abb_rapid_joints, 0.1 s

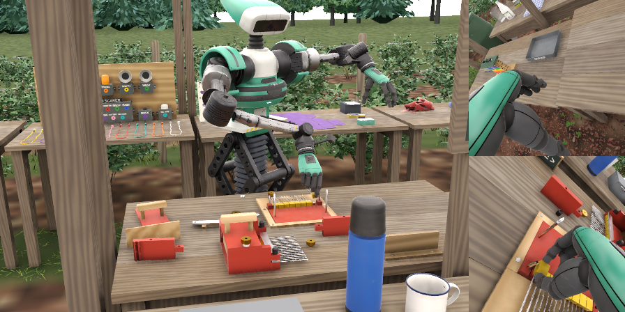R joints 70 46 -100 111 30 -85 114, 447 -180 894, 0 0 -100, 80 -60 0, 7, tips 17 32 124, 16 64 125, 7 44 63, -10 43 56, -22 42 51. L joints 98 74 -86 129 67 -76 57, 440 232 1153, 0 0 -100, -100 0 0, 96, tips 15 12 123, 21 -106 124, 4 -106 125, -13 -107 122, -28 -104 102. Torso joints 366. Base. Camera 1408 -1510 1505, -69 67 -28, 71 71 -3
T_ROB_R: MoveAbsJ [69.5,46.0,-100.1,110.8,30.2,-85.4,113.7], vmax, fine, tool0;
T_ROB_R: g_MoveTo 6.7;
T_ROB_R: Set_thumb [16.5,32.4,123.7];
T_ROB_R: Set_index [16.1,63.7,124.5];
T_ROB_R: Set_middle [6.7,44.5,63.1];
T_ROB_R: Set_ring [-10.1,43.1,55.8];
T_ROB_R: Set_little [-21.9,41.8,50.8];
T_ROB_L: MoveAbsJ [98.2,74.4,-86.1,128.5,67.5,-75.7,56.8], vmax, fine, tool0;
T_ROB_L: g_MoveTo 96.0;
T_ROB_L: Set_thumb [15.1,12.0,123.1];
T_ROB_L: Set_index [21.1,-105.7,124.2];
T_ROB_L: Set_middle [4.0,-106.2,125.3];
T_ROB_L: Set_ring [-12.5,-106.9,121.5];
T_ROB_L: Set_little [-28.1,-104.4,102.2];
Set_torso [366.2];
Set_base [0.0,0.0,0.0];

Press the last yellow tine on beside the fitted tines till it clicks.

T_ROB_R: MoveAbsJ [68.5,45.9,-100.5,109.8,29.1,-84.2,114.5], vmax, fine, tool0;
T_ROB_R: g_MoveTo 0.0;
T_ROB_R: Set_thumb [18.3,49.1,117.8];
T_ROB_R: Set_index [18.4,46.6,118.8];
T_ROB_R: Set_middle [6.7,44.5,63.2];
T_ROB_R: Set_ring [-10.2,43.4,55.6];
T_ROB_R: Set_little [-21.5,41.8,50.8];
T_ROB_L: MoveAbsJ [98.1,74.4,-86.1,128.5,67.5,-75.6,56.7], vmax, fine, tool0;
Set_base [0.0,0.1,0.0];
